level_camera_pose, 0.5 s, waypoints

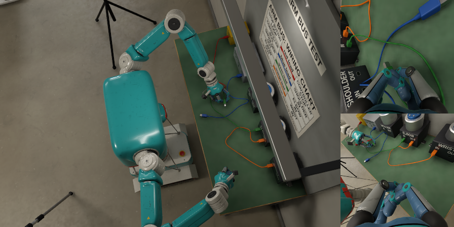R 87 1395 244, 29 67 69, 14 68 -72, 19, tips 0 9 111, -18 0 73, 0 41 123, 13 0 96. L 82 1558 637, 34 76 -55, -94 23 -27, 8, tips 0 -8 111, -17 0 75, 0 -29 122, 13 0 97. Base. Camera 1577, -12 93 35, 99 12 0
R522849311529567569514568428019t500500500i500500500m500500500r500500500 L521890409534576445406523473008t500500500i500500500m500500500r500500500 B500500500

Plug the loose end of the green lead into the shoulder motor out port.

R522849311529567569514568428004t500514481i500500506r502500502 L522879403536567435416493447000t500485482i500500505m500514495r502500501
